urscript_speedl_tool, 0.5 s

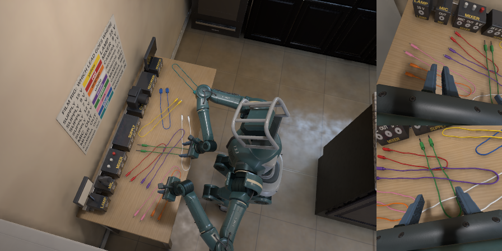R -4 1571 641, -69 70 18, 25 0 97, 65. L -113 1443 372, -59 79 15, 25 0 97, 12. Base. Camera 2429, 2 89 45, 100 -2 0

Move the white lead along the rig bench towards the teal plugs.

speedl(in_tool([0.000, 0.000, 0.000, 0.00, 0.00, 0.00]), a=5) # right
rq_move(104) # right
speedl(in_tool([0.000, 0.000, 0.000, 0.00, 0.00, 0.00]), a=5) # left
rq_move(228) # left
set_base([-0.124, 0.139, 0.011])
